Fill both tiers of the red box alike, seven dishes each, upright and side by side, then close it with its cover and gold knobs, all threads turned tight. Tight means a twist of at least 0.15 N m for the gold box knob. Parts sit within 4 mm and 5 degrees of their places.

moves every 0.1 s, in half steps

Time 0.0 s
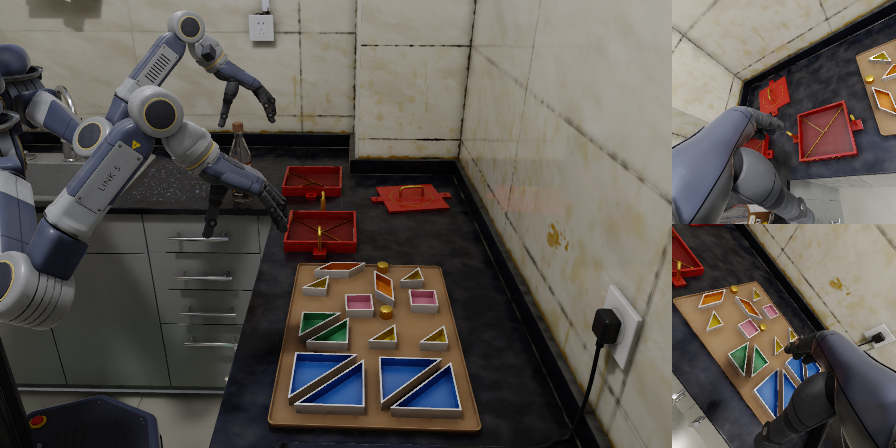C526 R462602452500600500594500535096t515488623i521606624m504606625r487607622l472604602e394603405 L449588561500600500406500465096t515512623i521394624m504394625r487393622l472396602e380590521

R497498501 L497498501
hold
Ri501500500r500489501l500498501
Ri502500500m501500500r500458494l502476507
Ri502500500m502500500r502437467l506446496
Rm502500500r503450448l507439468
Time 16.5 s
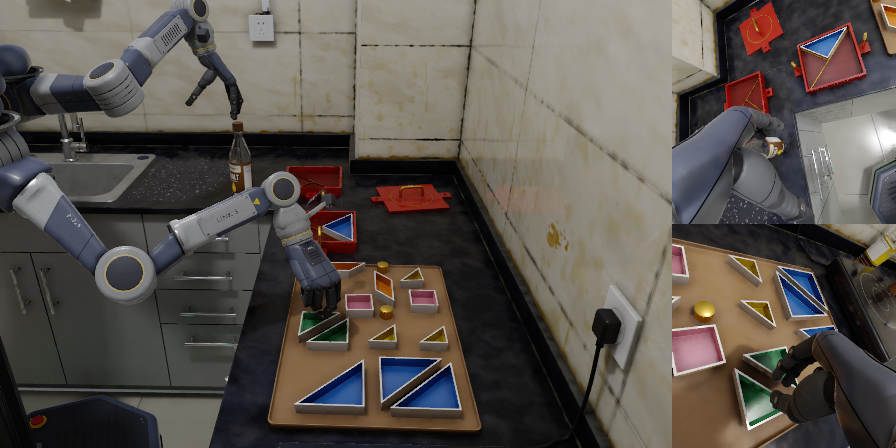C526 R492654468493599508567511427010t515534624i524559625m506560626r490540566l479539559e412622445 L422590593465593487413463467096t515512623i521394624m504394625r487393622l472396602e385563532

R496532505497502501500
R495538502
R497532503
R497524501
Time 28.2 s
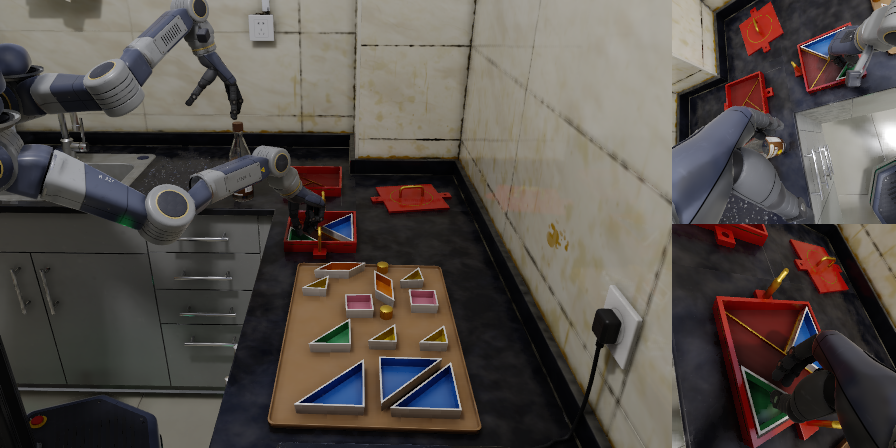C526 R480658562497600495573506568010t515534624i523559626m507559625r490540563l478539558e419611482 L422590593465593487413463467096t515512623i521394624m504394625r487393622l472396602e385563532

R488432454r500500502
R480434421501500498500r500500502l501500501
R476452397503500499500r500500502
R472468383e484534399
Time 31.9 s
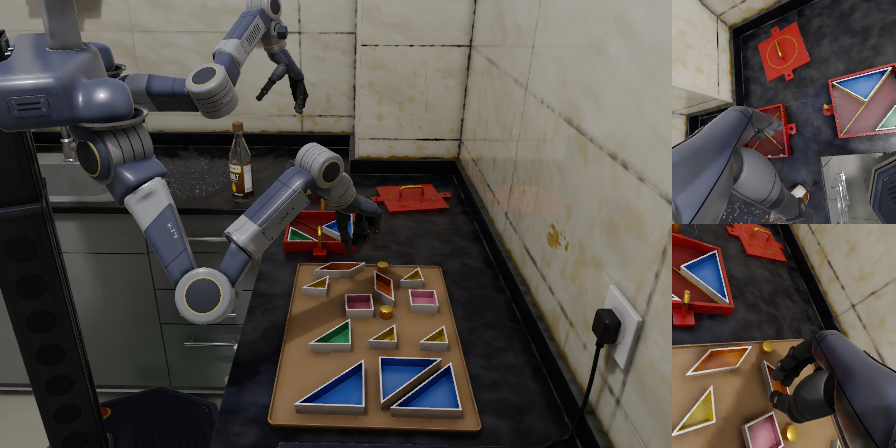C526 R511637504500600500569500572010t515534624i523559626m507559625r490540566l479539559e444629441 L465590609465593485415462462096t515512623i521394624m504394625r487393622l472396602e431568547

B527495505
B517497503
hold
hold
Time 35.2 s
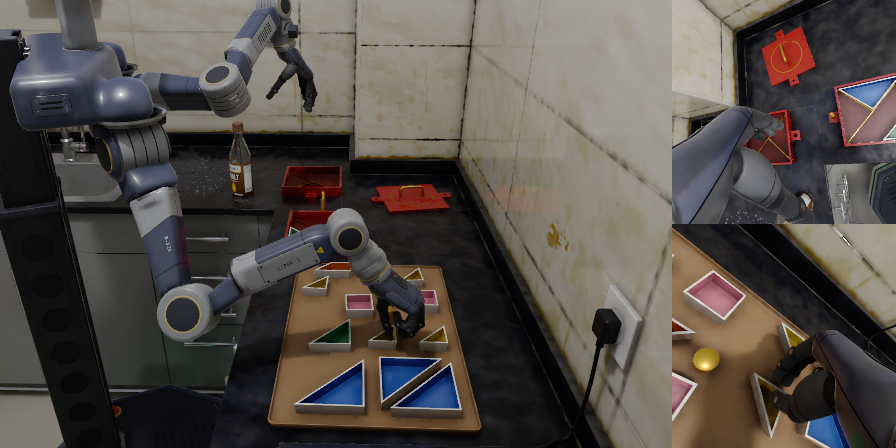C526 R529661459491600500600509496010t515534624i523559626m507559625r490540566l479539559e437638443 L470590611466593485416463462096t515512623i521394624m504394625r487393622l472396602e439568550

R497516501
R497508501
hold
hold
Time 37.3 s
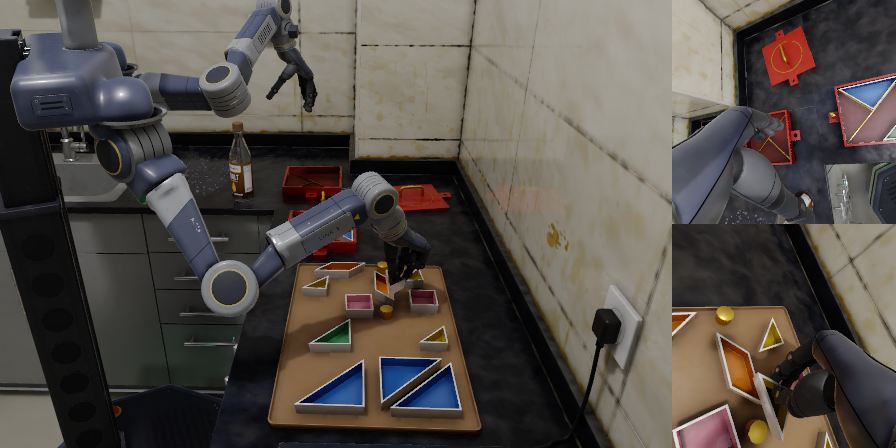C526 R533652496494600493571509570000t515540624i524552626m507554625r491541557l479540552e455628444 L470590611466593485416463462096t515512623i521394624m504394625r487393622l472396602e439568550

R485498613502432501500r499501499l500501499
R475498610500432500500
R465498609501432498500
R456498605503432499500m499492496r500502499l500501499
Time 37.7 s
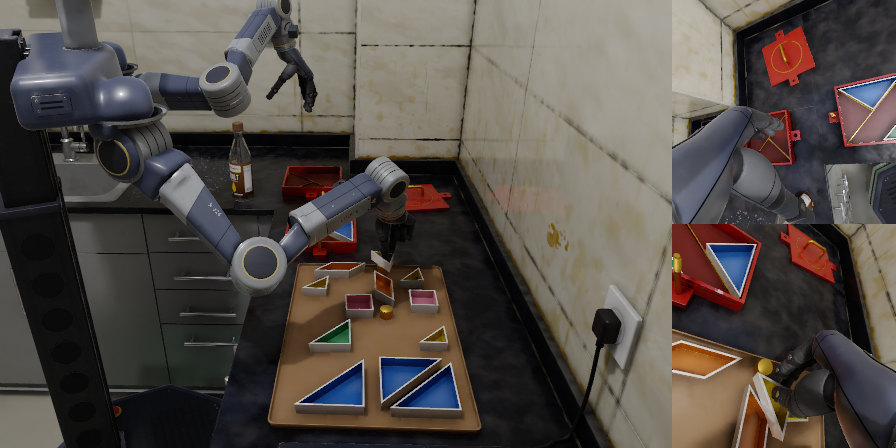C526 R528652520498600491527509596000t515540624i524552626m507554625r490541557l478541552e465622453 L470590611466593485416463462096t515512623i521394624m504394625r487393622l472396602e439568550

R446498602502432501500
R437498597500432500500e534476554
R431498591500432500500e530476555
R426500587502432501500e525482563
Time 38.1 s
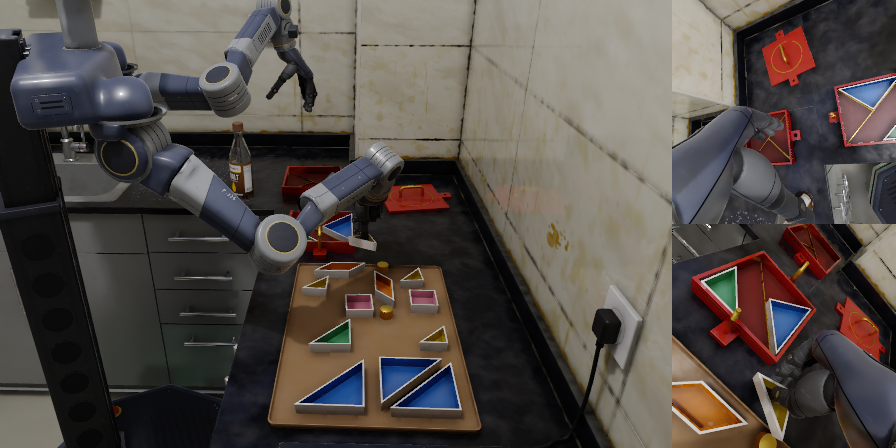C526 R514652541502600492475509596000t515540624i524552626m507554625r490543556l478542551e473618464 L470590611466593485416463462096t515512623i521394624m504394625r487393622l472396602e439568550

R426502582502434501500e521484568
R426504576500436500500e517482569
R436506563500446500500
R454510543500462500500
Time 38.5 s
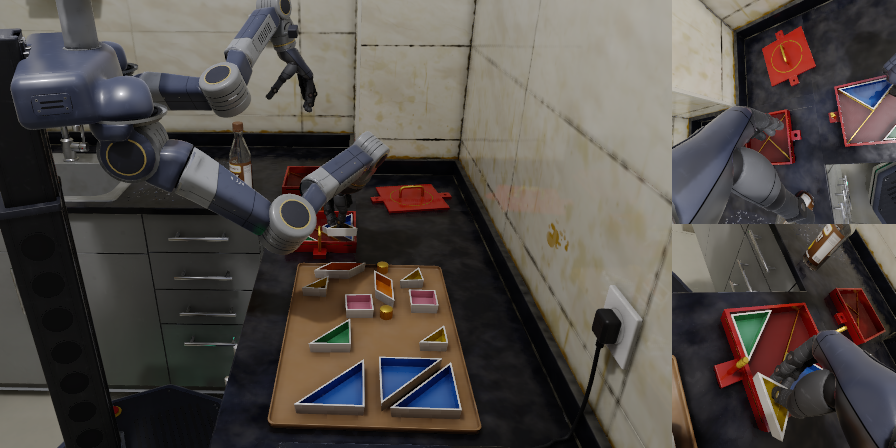C526 R500653556506600493436509576000t515540624i524552626m507554625r490543556l478542551e476614478 L470590611466593485416463462096t515512623i521394624m504394625r487393622l472396602e439568550

R473508525500478500500
hold
R497500501502498501500
hold
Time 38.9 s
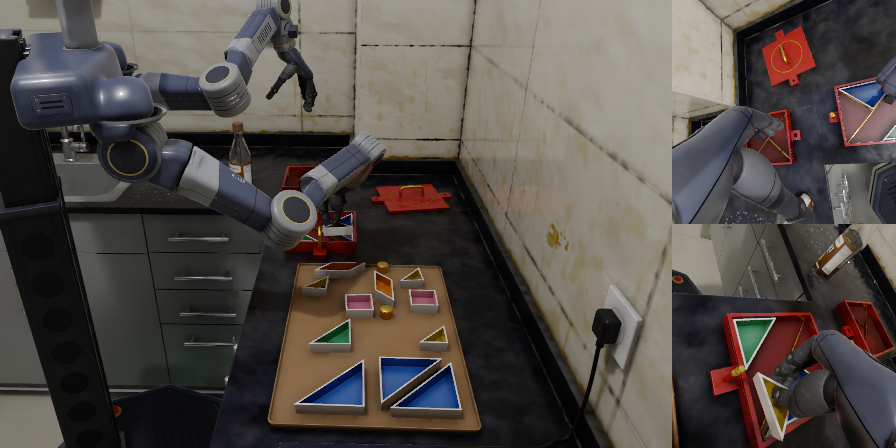C526 R498654559506600494431508572000t515540624i524552626m507554625r490543556l478542551e476614482 L470590611466593485416463462096t515512623i521394624m504394625r487393622l472396602e439568550

R498498499
R498500499502506501500
R499508497507512504500
R497516497509512505500
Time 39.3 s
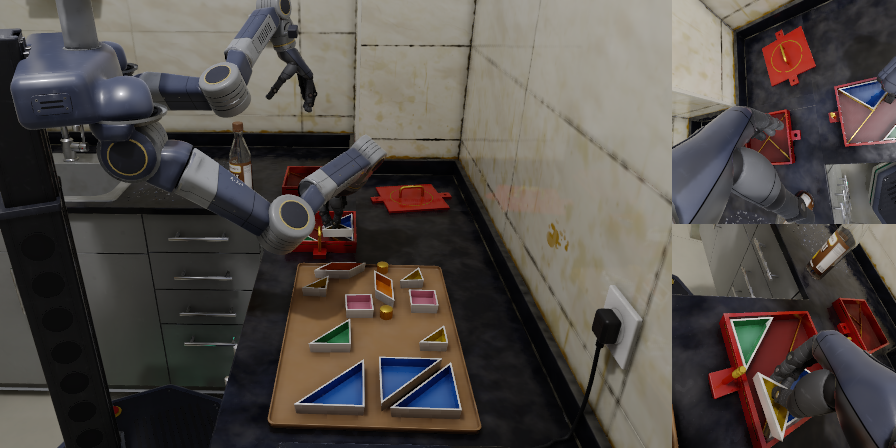C526 R498656558503600497435504576000t515540624i524552626m507554625r490543556l478542551e475616480 L470590611466593485416463462096t515512623i521394624m504394625r487393622l472396602e439568550

R497522497
R498524499
R498524499
R496520499
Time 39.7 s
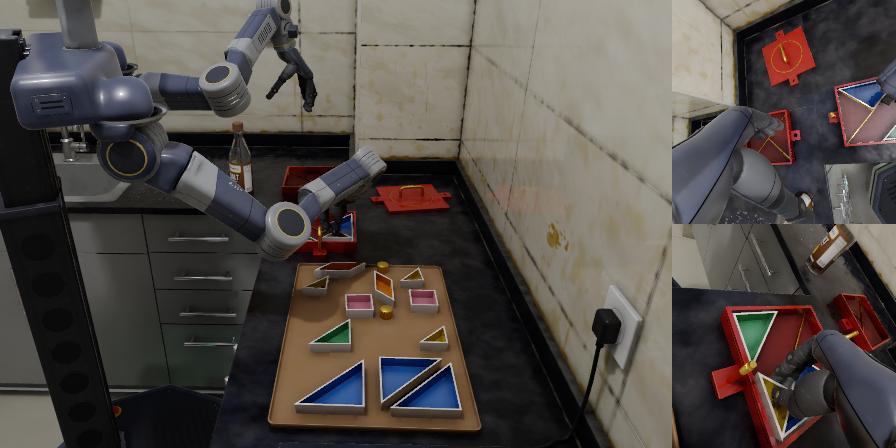C526 R498661558503600499436503577000t515540624i524552626m507554625r490543556l478542551e473619479 L470590611466593485416463462096t515512623i521394624m504394625r487393622l472396602e439568550

R496516499
R498510499
R497506501
R499502502
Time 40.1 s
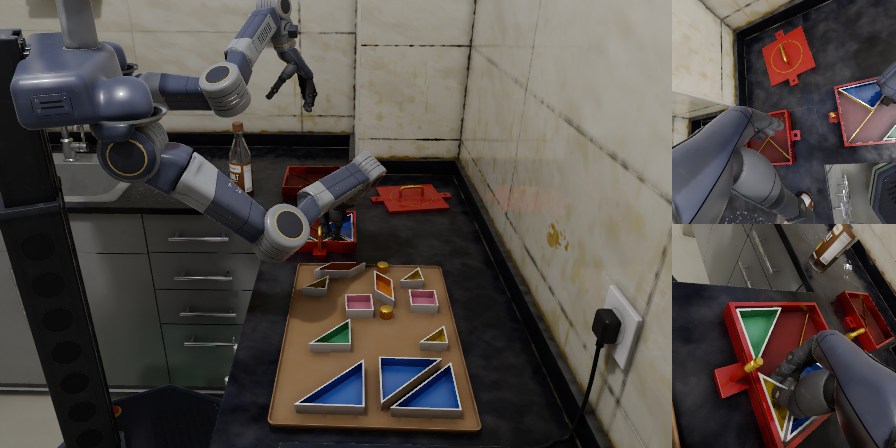C526 R498664558503600498436503577000t515540624i524552626m507553625r490543556l478542551e472620480 L470590611466593485416463462096t515512623i521394624m504394625r487393622l472396602e439568550

Rt503515494
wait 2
Rt501508497i499496498m499496498
Rt499500500i499500500m500499500
Rt500499500i500502500m500502500
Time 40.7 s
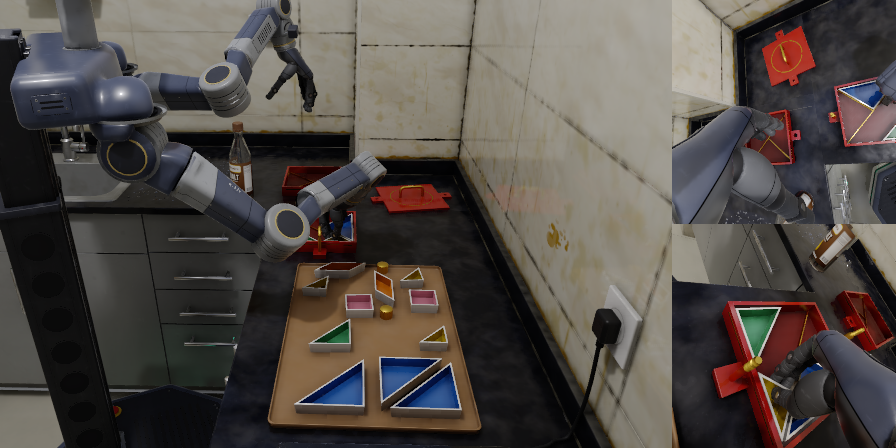C526 R498664558503600499436503577000t515538624i524553626m507554625r490543556l478542551e472620480 L470590611466593485416463462096t515512623i521394624m504394625r487393622l472396602e439568550

Rt500498500i500503500m500503500
Rt500497500i500504500m500504500
Rt500496500i500504500m500504500
Rt500498500i500504500r500499502l500499501
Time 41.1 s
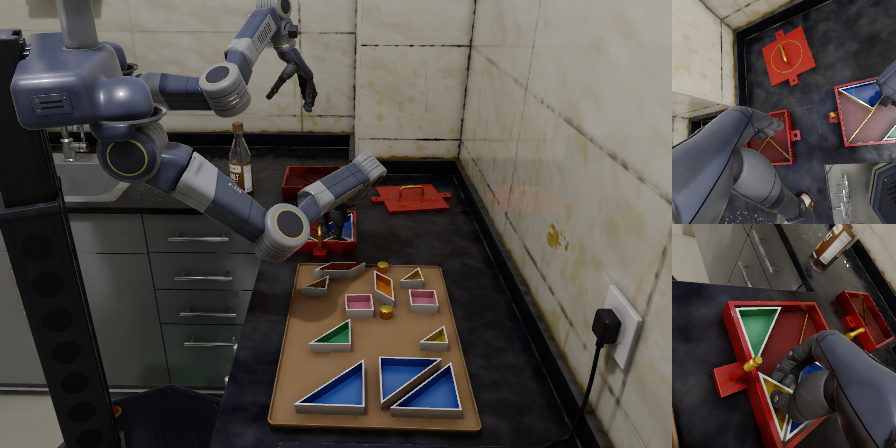C526 R498664558503600498436503577008t515535624i524557626m507558625r490543556l478542551e472620480 L470590611466593485416463462096t515512623i521394624m504394625r487393622l472396602e439568550

Rr500497503l501497503
Rr500498506l500499504
Rr500499504l500499503
R498488499l500501504 L497484501e499482504
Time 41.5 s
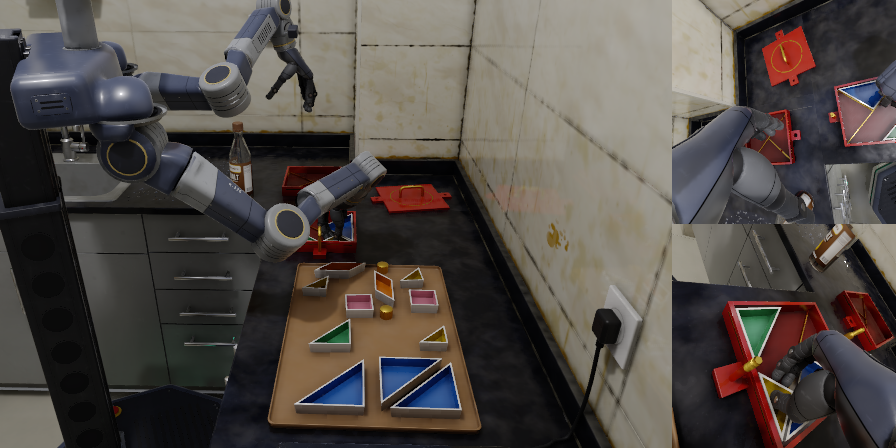C526 R498663558503600498436503577009t515535624i524559626m507559625r490541561l478540555e472620480 L470589611466593485416463462096t515512623i521394624m504394625r487393622l472396602e439568550

R498470499r500500502l501499504 L497456501e493454502
R498446495498510499500l501499504 L498436499e497452516
R498422489496524499500r500500502 L498430499e504476531
R504414470497536497500r500500502e510486459 L498448499e507494534
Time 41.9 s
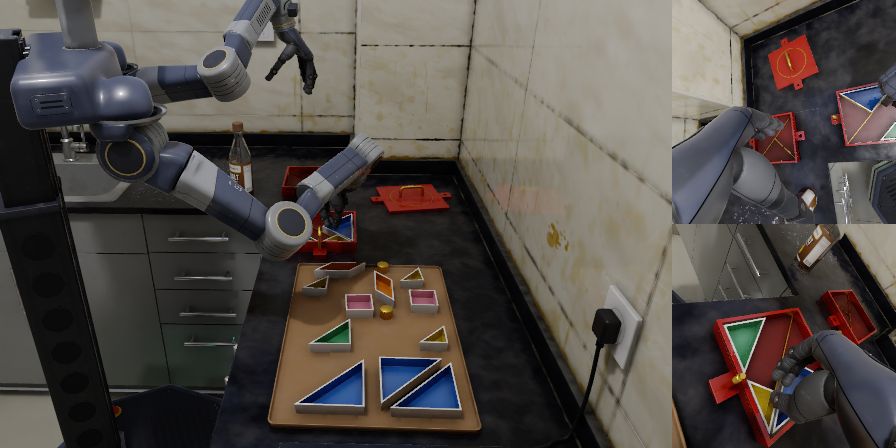C526 R498650557504600497446505584009t515535624i524559626m507559625r490540564l479539559e474617477 L470576611466593485415463462096t515512623i521394624m504394625r487393622l472396602e438560553

R507426441496544499500r500500502e500496439 L498476499
R512452415496546501500r500500502e485510427
R515482401494548500500e469522424
R514514403494546500500e458534431 L496500499
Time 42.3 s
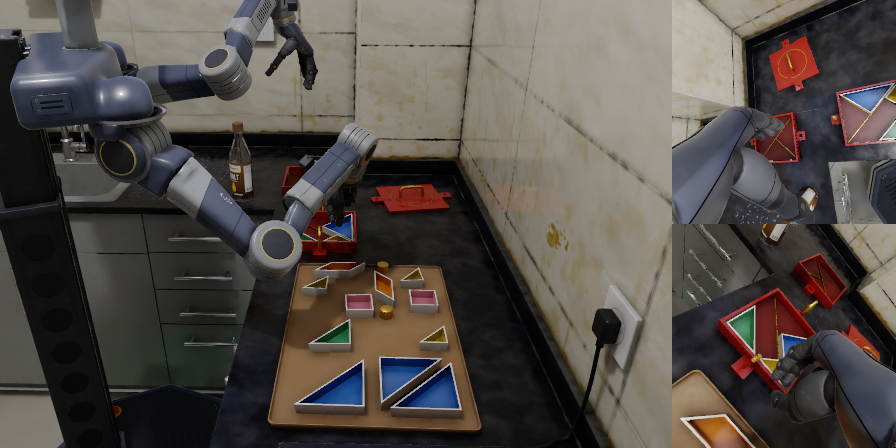C526 R502642538502600492479508597009t515535624i524559626m507559625r490540566l479539560e471619462 L470575611466593485416463462096t515512623i521394624m504394625r487393622l472396602e439560554

R511542419494544500500e448542442
R506552445496536501500
R503548473496526499500
R501534492496516499500
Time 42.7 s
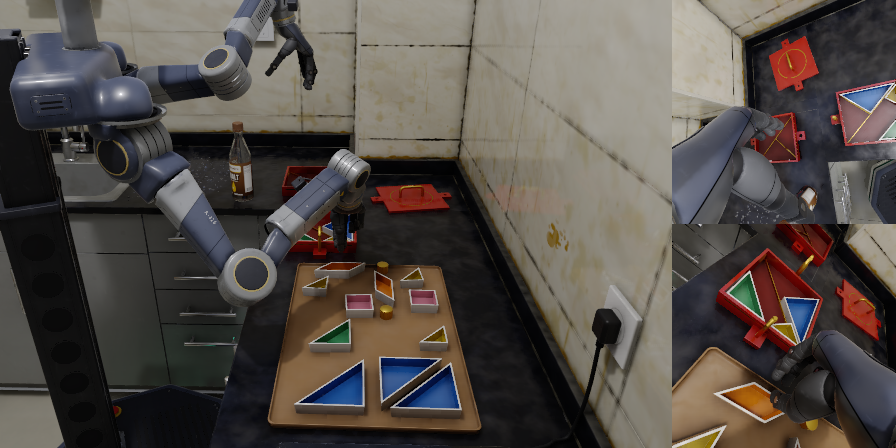C526 R503653527500599489503511599009t515535624i524559626m507559625r490540566l479539560e460628453 L470575611466593485416463462096t515512623i521394624m504394625r487393622l472396602e439560555

hold
R497502501
hold
hold
R497516501500500500500
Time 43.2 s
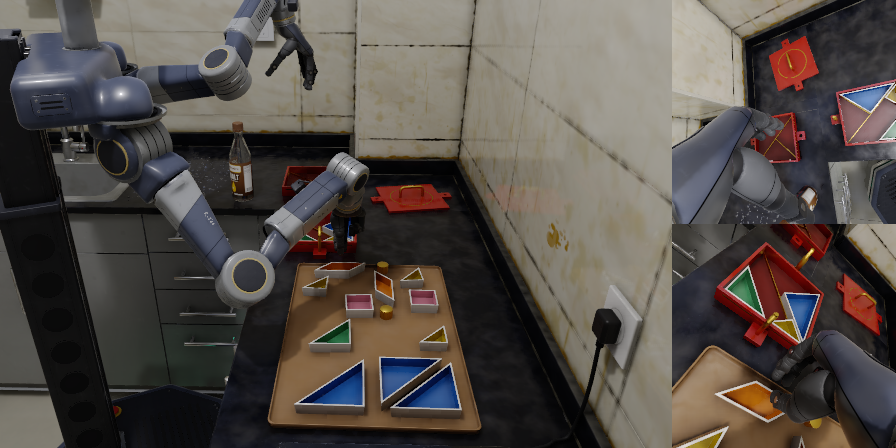C526 R503654527500599489504511599009t515535624i524559626m507559625r490540566l479539560e459629453 L470575611466593485416463462096t515512623i521394624m504394625r487393622l472396602e439560554

R497532501
R497536501
R498534499
R498526499
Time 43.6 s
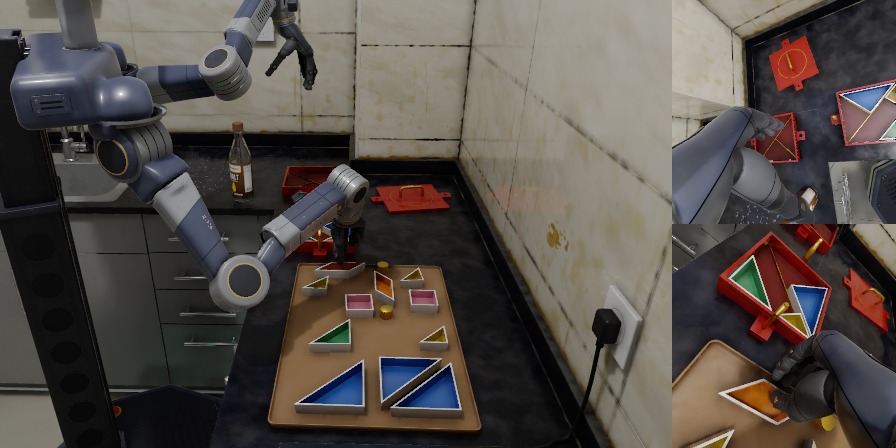C526 R503661527500599489504511599009t515535624i524559626m507559625r490540566l479539560e456632453 L470575611466593485416463462096t515512623i521394624m504394625r487393622l472396602e439560554

R496518501
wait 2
Rm499500500
hold
Rt500504500i500495500m500496500
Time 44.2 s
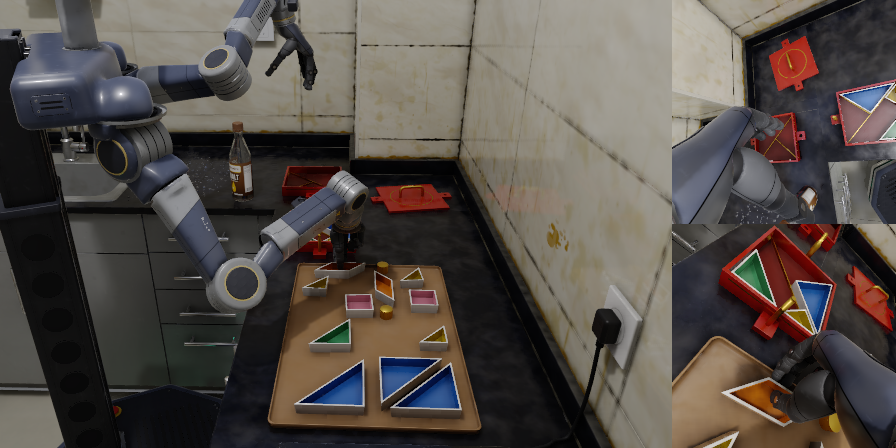C526 R503664527500599489504511599009t515535624i524559626m506559625r490540566l479539560e455633454 L470575611466593485416463462096t515512623i521394624m504394625r487393622l472396602e439560554

Rm500495500
Rt500504500i500494500m500495500
Rt500504500i500495500m500495500
Rt500501500i500498500m500499500
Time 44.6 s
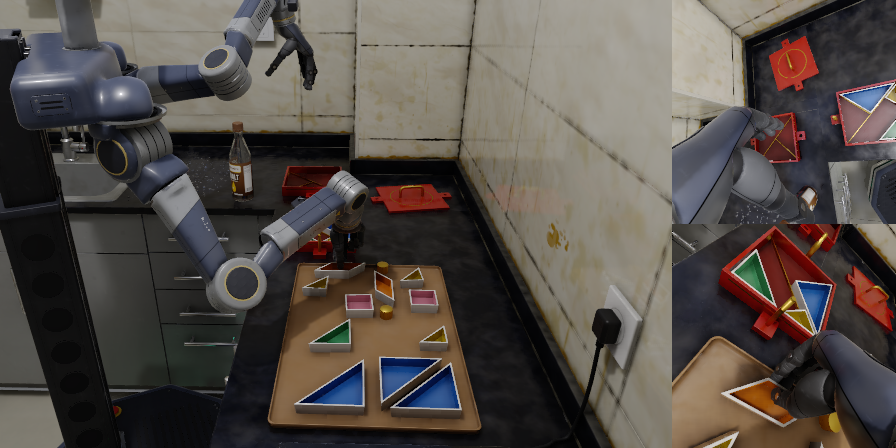C526 R503664527500599489504511599001t515538625i524554626m506554626r490540566l479539560e455633454 L470575611466593485416463462096t515512623i521394624m504394625r487393622l472396602e439560554

Rt501506498i499497498m500498498r500500499l500500499
R498496499t502513495i498495497m499496497r500500497l500500497 L495500502
R498480499t502516493i498493496m499494496l501500497 L490500516
R497456501500504500500t502514494r500500497 L482498534e503490522
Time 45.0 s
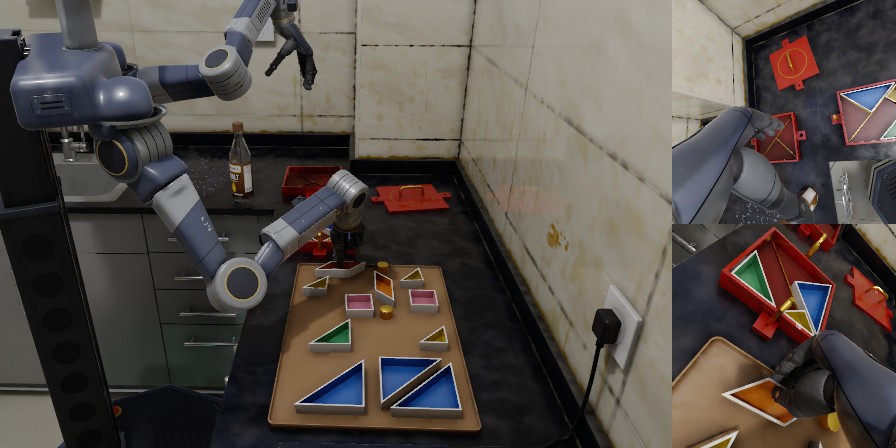C526 R503662527500599489504511599000t515540624i524553625m506554625r490540563l479539557e455632454 L470575612466593485416463462096t515512623i521394624m504394625r487393622l472396602e439560555

R494426511500522500500i498492497m500493497r500500497l501501497 L470498557e504482537
R488404521500542500500 L462500576e503478547
R478404545500558500500r500500497l500500498 L458500587e502478562
R468420569500564500500r500500497l500500498 L456498591e501484570
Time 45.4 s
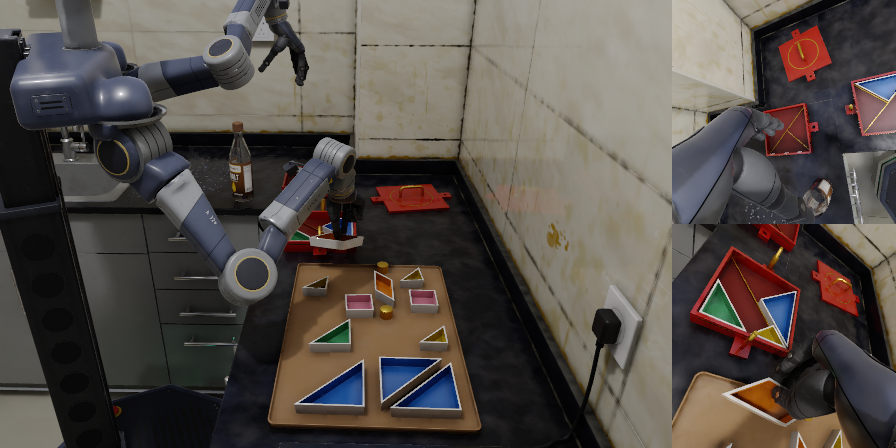C526 R501644532497599490532511594000t515540623i523553625m506553625r490540560l479540554e461628456 L463575627466593485416463462096t515512623i521394624m504394625r487393622l472396602e440555565

R456444591500566500500 L456500591500500500500e500488576
R453466602500568500500 L457500589e495490576
R449484607500568500500r500501498l500501499 L458498587e491490577
R449498607500568500500 L460498579
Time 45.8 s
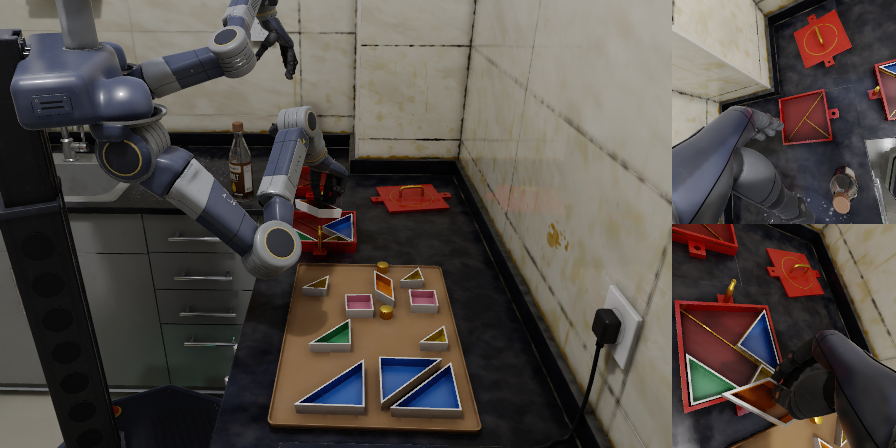C526 R491636553492599492573511567000t515540623i523553625m506553625r490540558l479540553e470623474 L454575647466593484416462462096t515512623i521394624m504394625r487393622l472396602e439553582

R449514605500568500500 L467500559
R452530598500568500500r499501499l500501499e491484619 L476500538
R461554578500566500500e478496596 L488498517
R471574554503560499500e465512571
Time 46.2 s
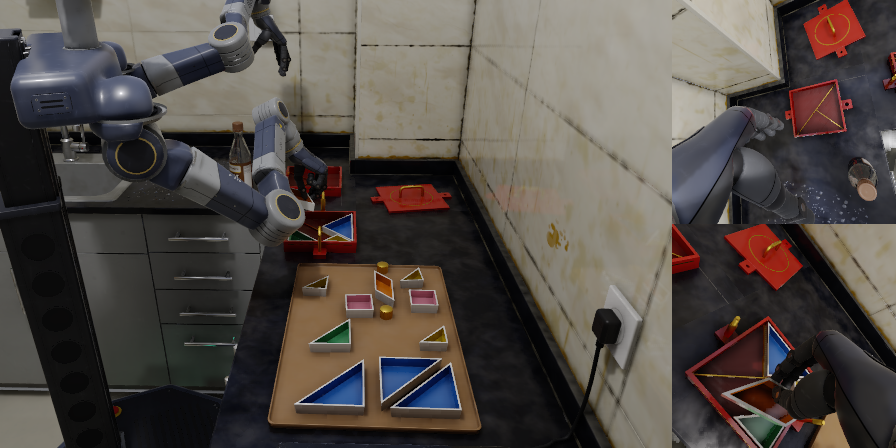C526 R482643575489599496597512523000t515540623i523553625m506553625r490542556l478541551e468620499 L449575657466593484416462462096t515512623i521394624m504394625r487393622l472396602e437552591

R483570526503546499500t501514495r500502499e469518540
R493550508500530500500
R498524499500516500500 L499498496
hold
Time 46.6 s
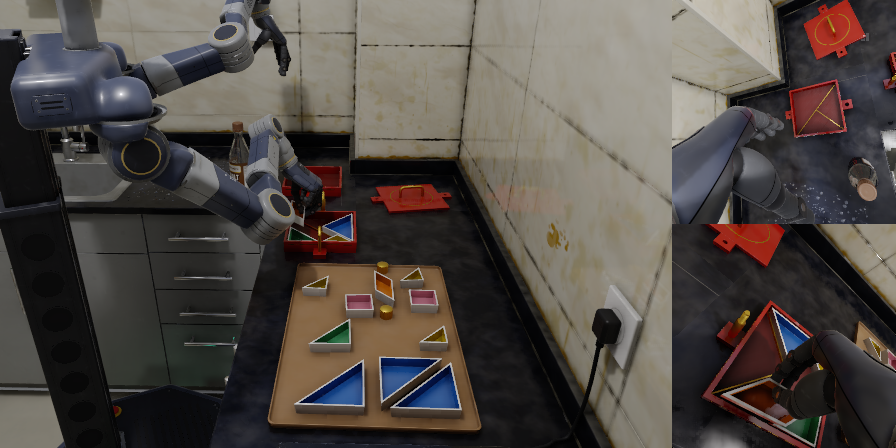C526 R480654579489599499599511498000t515540624i523553625m506553625r490543556l478541551e463623505 L449575657466593485416462462096t515512623i521394624m504394625r487393622l472396602e437552591

R499500497
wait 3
L499498496
R499498496 L500498494
hold
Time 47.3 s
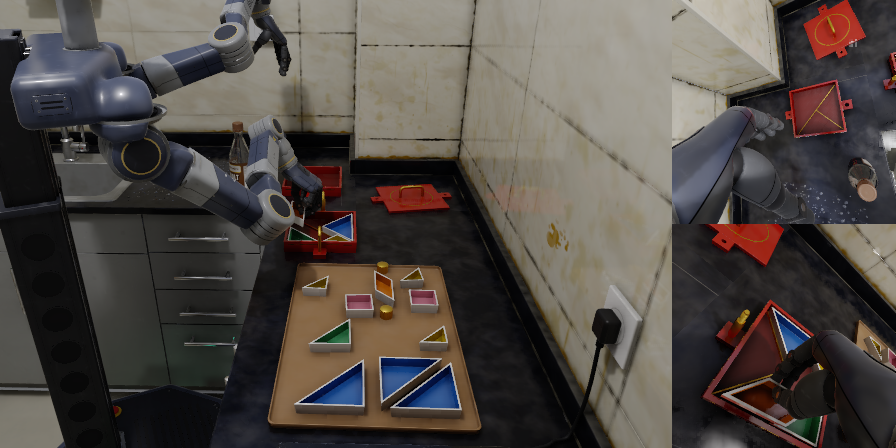C526 R480654579489599500599511498000t515540624i523553625m506553625r490543556l478541551e463624504 L450575657466593484416462462096t515512623i521394624m504394625r487393622l472396602e437552591

hold
hold
R498504499499502496500
R497512501497504490500
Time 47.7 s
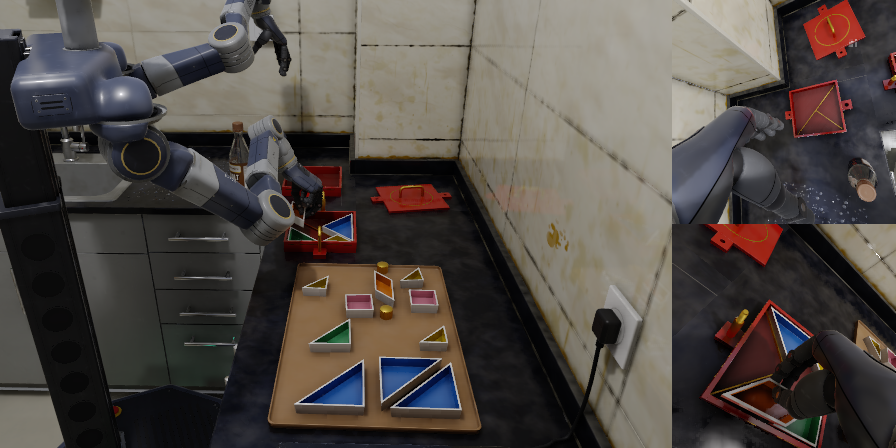C526 R480655579490600499599510497000t515540624i523553625m506553625r490543556l478541551e463624504 L450575656466593484416462462096t515512623i521394624m504394625r487393622l472396602e437552591

R497518501
R499522497499502497500
R499524496
R497524497
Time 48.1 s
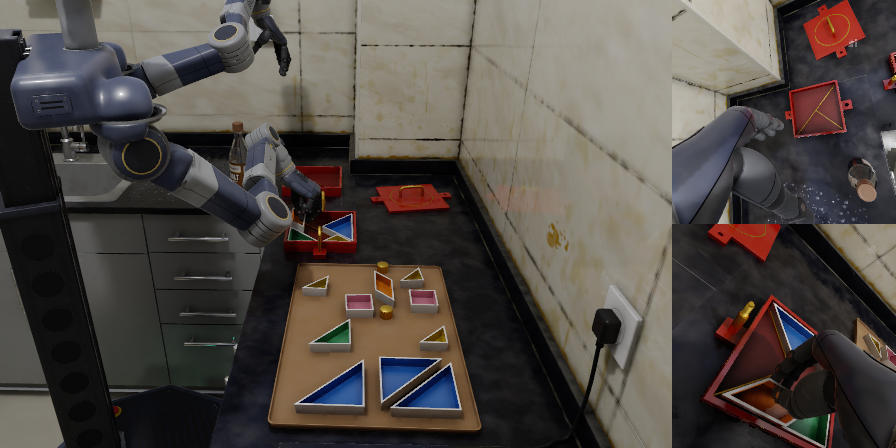C526 R480660579493600498600507495000t515540624i523553625m506553625r490543556l478541551e462625505 L450575656466593484416462462096t515512623i521394624m504394625r487393622l472396602e437552591

R499518497
R499512497
R501508498
R500504500
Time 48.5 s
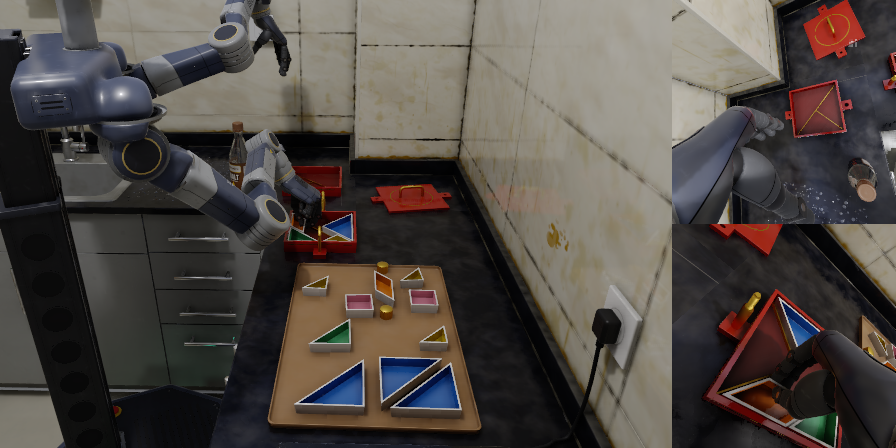C526 R480663579493600498600507495000t515540624i523553625m506553625r490543556l478541551e461627504 L450575656466593484416462462096t515512623i521394624m504394625r487393622l472396602e437552591

hold
R499500497 L499498497
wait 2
Rt501507498i499497499m500496498
Rt499500500i500499500m500499500
Rt500499500i500502500m500502500
Rt500498500i500503500m500503500
Rt500497500i500503500m500503500
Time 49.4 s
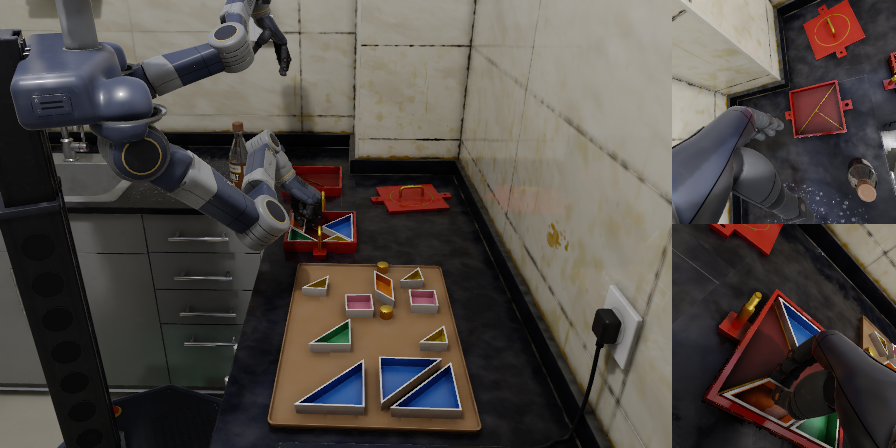C526 R480664579493600498600507495002t514538624i523555625m507555625r490543556l478541551e461627504 L450575656466593484416462462096t515512623i521394624m504394625r487393622l472396602e437552591

hold
Rt500499500i500503500m500503500r500499502l500499501
Rm500502500
Ri500503500l500500501
Rr500500501l500500501
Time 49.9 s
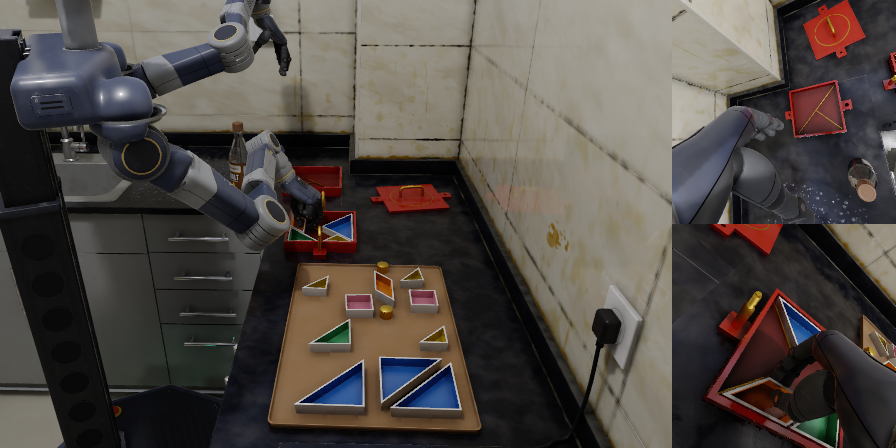C526 R480664579493600498600507495007t514536624i523557625m507559625r490542557l478541552e461627504 L450575656466593484416462462096t515512623i521394624m504394625r487393622l472396602e437552591

R500486500i500503500
R499466497
R501442492501506498500i500501500r500500502l501500502
R505418479499518496500t501499500i500499500l500500503e518470515
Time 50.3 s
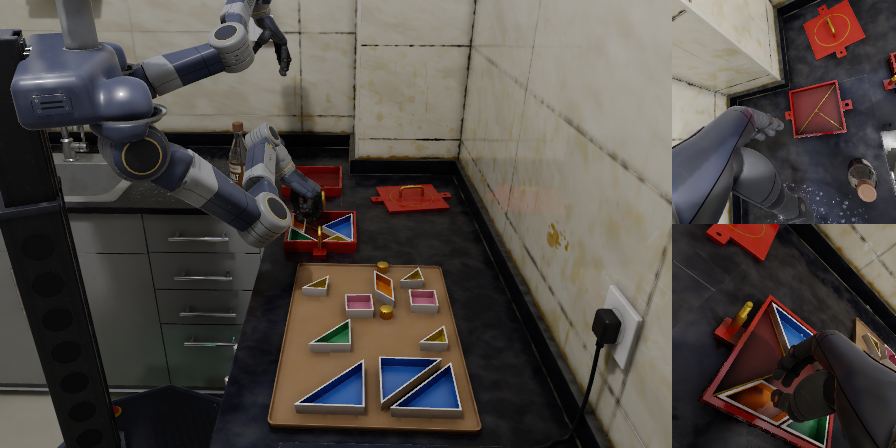C526 R480657578494600498600506493008t514536624i523560625m507559625r490542558l478541553e462625505 L450575656466593484416462462096t515512623i521394624m504394625r487393622l472396602e437552591

R509420467499522496500r500497504l501499505e520470509
R510446463501518496500r500498504e542454489
R512472460499516496500r500498504l501499503e565428471
R515480455497514497500r500500502e564418467
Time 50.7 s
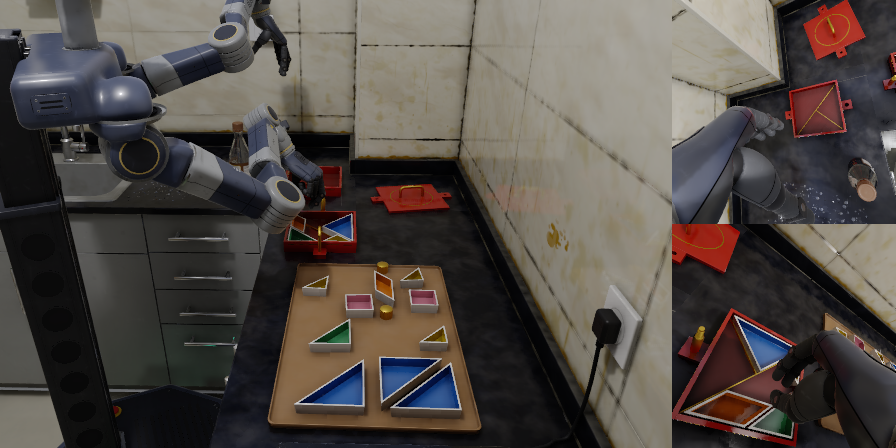C526 R482644571498600499598502479009t515535624i523559625m507559625r490540563l479539558e471614503 L450575656466593484416462462096t515512623i521394624m504394625r487393622l472396602e437552591

R514482454499514497500r500500502l500500501e551426467
R519484437499520496500r500500502l500500501e545430456
R529488408498528495500e543428436
R535494390496532494500e537430424
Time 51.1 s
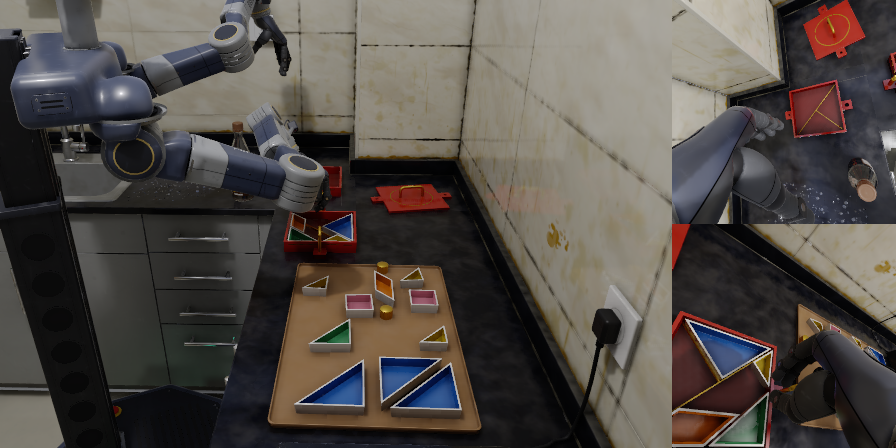C526 R487641557501600498593498464009t515535624i523559625m507559625r490540566l478539559e481598493 L450575657466593484416462462096t515512623i521394624m504394625r487393622l472396602e437552591

R537498386496534494500e528430423
R539498386496534492500e520426422
R539498386496534492500e512416428
R536498388494534494500e505408436 Le499500502
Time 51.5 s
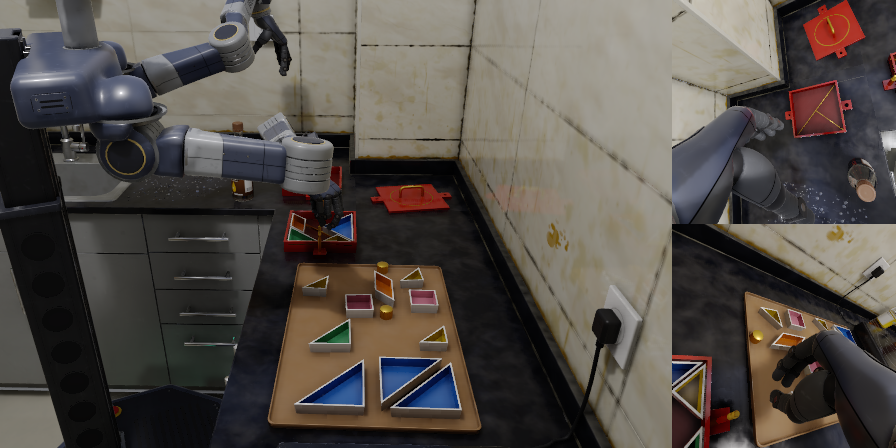C526 R496641532506600495581492442009t515535624i523559625m507559625r490540566l479539560e486582475 L450575656466593485416462462096t515512623i521394624m504394625r487393622l472396602e437552591

R536498388493534496500e495404447
R537498390493534496500e488406456
R538498388494534494500e484436448
R538498388494534494500e484472442
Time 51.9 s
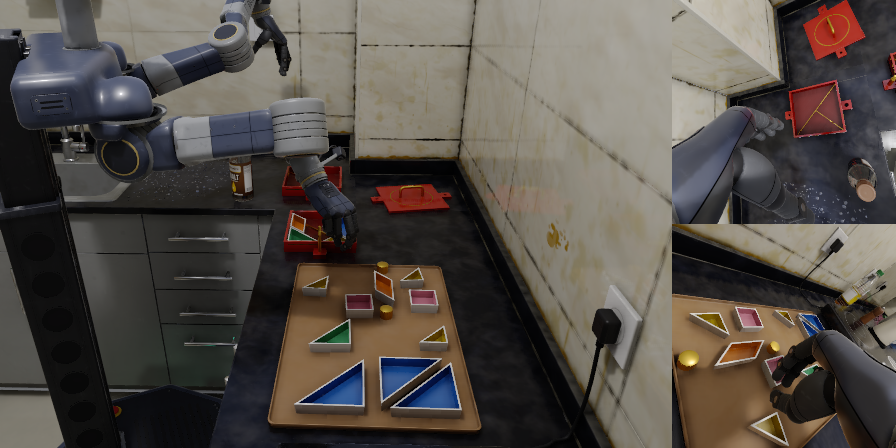C526 R505641507508599489563486424009t515535624i523559625m507559625r490540566l479539560e483563463 L450575656466593484416462462096t515512623i521394624m504394625r487393622l472396602e437552591

R538500388493534496500e484490442
R538498388493534496500e482492447
R537498390491534495500e481496449
R537498390491534497500e482500454
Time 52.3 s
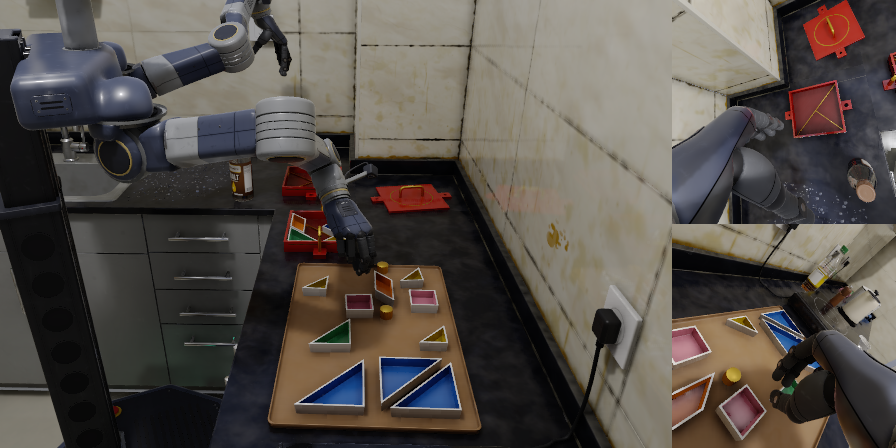C526 R513641482508598481541480411009t515535624i523559625m507559625r490540566l479539560e479561450 L450575656466593485416462462096t515512623i521394624m504394625r487393622l472396602e437552591

R537498390491534497500e484502461
R537502390491532497500e486504468
R537508390492532497500e490514473
R535524398492532497500e497524484
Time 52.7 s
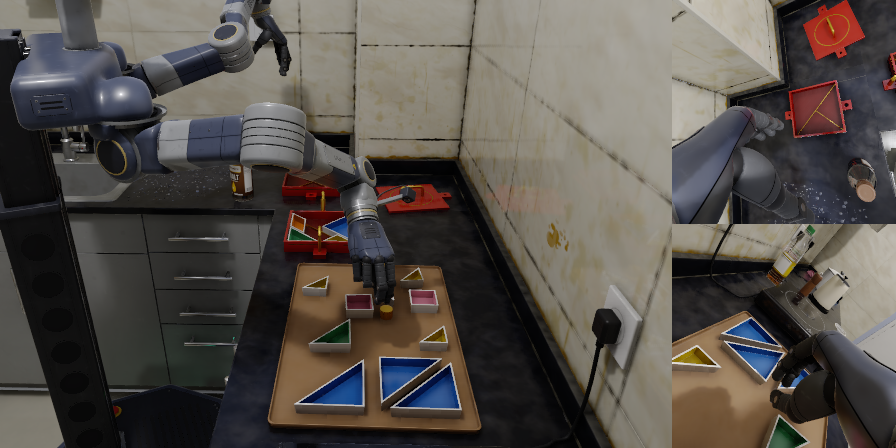C526 R522642457503597474517474405009t515535624i523559625m507559625r490540566l479539560e476562442 L450575656466593485416462462096t515512623i521394624m504394625r487393622l472396602e437552591

R530542411491532497500e504548493
R521550439492526499500e509558503
R508546471494518500500
R501532492496510499500
